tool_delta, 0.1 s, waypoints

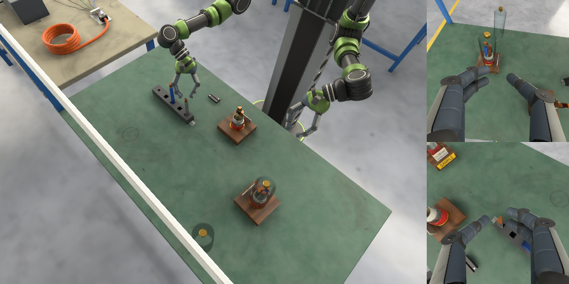R -93 864 741, -1 76 -65, -100 0 2, 28, tips 0 -23 146, 12 23 146, -12 22 146. L 297 756 499, -53 64 -55, -72 0 69, 29, tips 0 24 146, 12 -22 146, -12 -23 146. Base. Camera 1039, 2 86 51, 100 -3 0

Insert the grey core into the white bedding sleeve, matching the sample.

R487500516499501500499t500500500i500500500m500500500 L500500500500500500499t500499500i500499500m500501500 B500499500
